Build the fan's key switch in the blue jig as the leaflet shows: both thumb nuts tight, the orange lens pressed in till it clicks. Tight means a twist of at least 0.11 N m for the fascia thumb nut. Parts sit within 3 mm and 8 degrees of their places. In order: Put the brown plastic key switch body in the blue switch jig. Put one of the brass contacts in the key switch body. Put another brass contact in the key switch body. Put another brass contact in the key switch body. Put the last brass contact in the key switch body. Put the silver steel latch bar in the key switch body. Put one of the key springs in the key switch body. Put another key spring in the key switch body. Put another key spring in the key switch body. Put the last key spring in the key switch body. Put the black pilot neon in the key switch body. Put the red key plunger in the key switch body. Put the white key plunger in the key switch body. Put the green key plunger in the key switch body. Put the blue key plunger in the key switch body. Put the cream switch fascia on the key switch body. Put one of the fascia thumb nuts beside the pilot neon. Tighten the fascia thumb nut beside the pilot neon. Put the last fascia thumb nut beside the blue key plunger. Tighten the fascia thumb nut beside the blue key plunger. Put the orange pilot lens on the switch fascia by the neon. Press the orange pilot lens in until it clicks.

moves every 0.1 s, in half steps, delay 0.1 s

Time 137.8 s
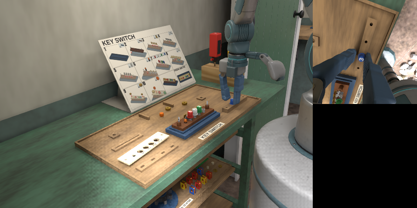C524 R567603478500600500572500431024e574457429

hold
hold
R500498497500500500485
hold
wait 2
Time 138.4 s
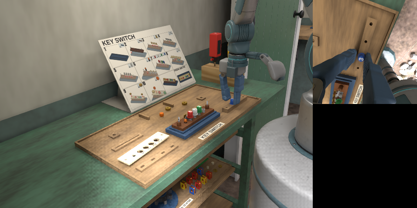C524 R567603478500600500572500431017e574457429

hold
hold
R500492497501500499493
R500480497
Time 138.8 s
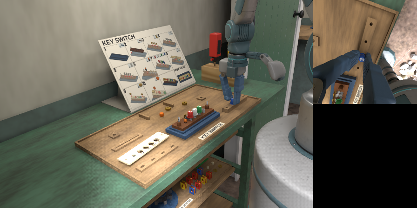C524 R567603478500600500572500431014e574457428

R499468496
R496458496
R480456486
R455460468497500500500
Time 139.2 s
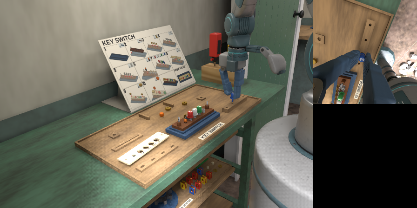C524 R566596478501600501572500431014e574453424

R430466451497500497500
R415468441497500497500
R413474439496498499500
R423480443
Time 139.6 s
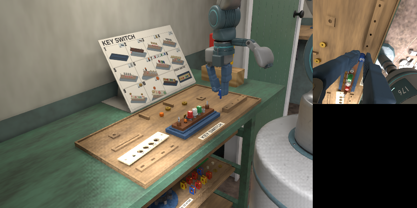C524 R551589467503600500572497431014e567448415

R434486452497500500500
R447490462
R462496472497500500500
R478504483
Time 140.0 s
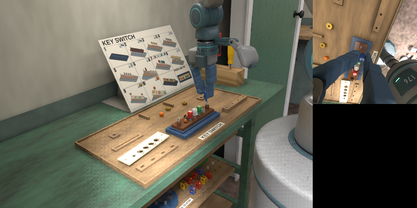C524 R538587458504600498572496431014e560445409

R490506493
R497502497
hold
hold
hold
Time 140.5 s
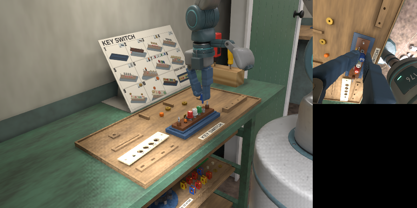C524 R536588457504600497572495431014e558446409

R501498499
R503498500
hold
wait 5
R501508499
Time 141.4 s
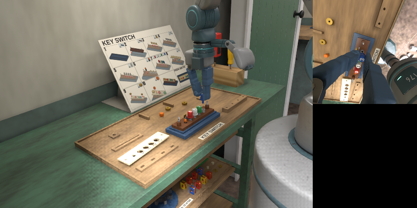C524 R536588457504600497572495431014e559446409

R503516497
R503522497
R500520497
R500514497
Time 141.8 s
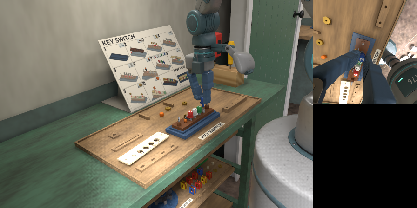C524 R536592457504600497572495431014e558448411

R501508499
R501508499
R501510499
R501512499
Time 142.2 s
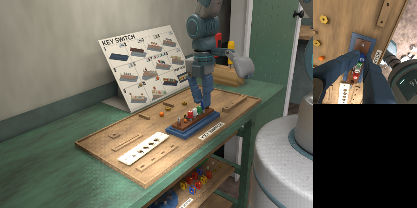C524 R536595457504600497572495431014e557449413

R501512499
hold
hold
hold
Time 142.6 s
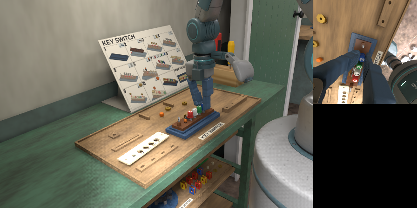C524 R536597457504600497572495431014e556451415

R500498497499500501539
hold
R501498499500500500500
hold
hold
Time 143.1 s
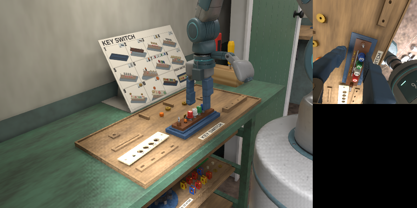C524 R536597457504600497573495431053e556451415

hold
R501492499
R503482497
R502466493
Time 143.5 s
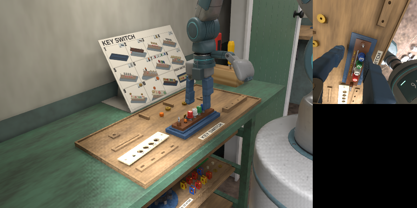C524 R536596457504600497572495431053e556450415

R496448490
R478448474
R450468448501498501500
R426494427501496501500
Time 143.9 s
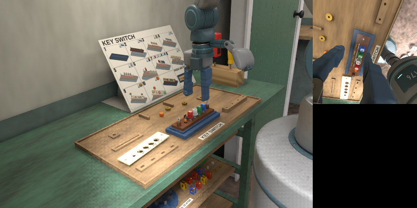C524 R533587453504600497573495431053e558445407

R414510414501496501500
R411516411500496503500
R410518409501496504500
R414520411501496504500
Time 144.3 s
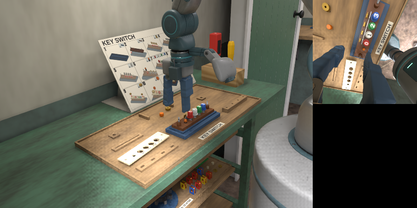C524 R515589435503600499575497433053e549444399

R418520415500496503500
R428520425499496504500
R439524437499496504500
R454528450
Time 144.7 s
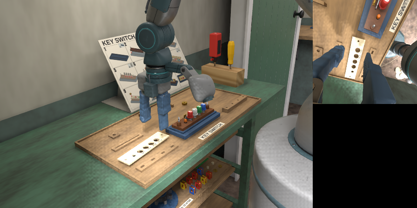C524 R498594418502600500576499436053e538446392

R465530464500498503500
R479528478
R492522489
R499512496
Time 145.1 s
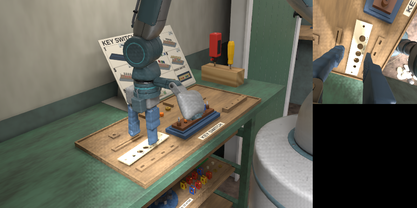C524 R491600412501600501577500437053e529451390

R501504499
hold
hold
hold
hold
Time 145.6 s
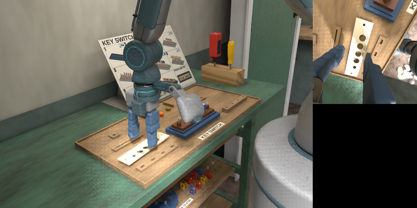C524 R491602411501600500577500437053e528452390

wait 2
R501506499
R501514499
R503518500499498501500
R503518500
R503514500500500500500
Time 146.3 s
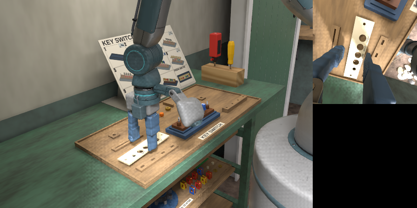C524 R490604411500600500578500437053e526454391

R500510500
R500506500
R500504500
hold
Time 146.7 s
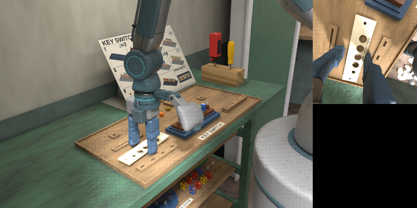C524 R490607412501600500578499437053e524456393

hold
hold
R503498500500500500483
hold
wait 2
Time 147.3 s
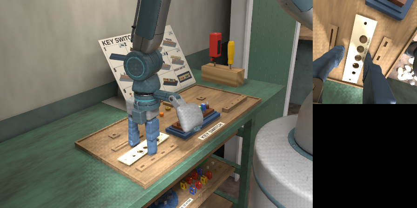C524 R490608412501600500578499437050e524456393

hold
hold
R503490497
R503478497500500500490
R503458500
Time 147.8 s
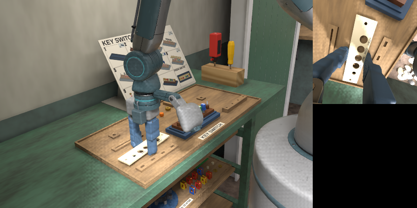C524 R490607412501600500578499437043e524456393

R506438503
R524432519500502500500
R553438543500504500500
R578452566500504500500
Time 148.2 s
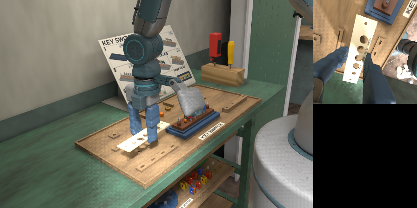C524 R492596413501600500577500437043e532449390

R591466579500504500500
R596474582500506497500
R596478582
R588486577503504497500
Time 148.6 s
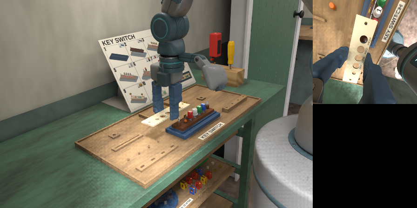C524 R510588429500600498575499434043e547443395

R577496565503504497500
R561508552503504497500
R545520538
R526526522501502499500
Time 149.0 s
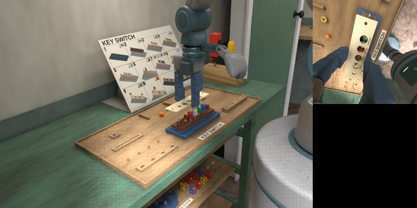C524 R526587443500600499573499432043e555443401

R511522509
R504514501
hold
hold
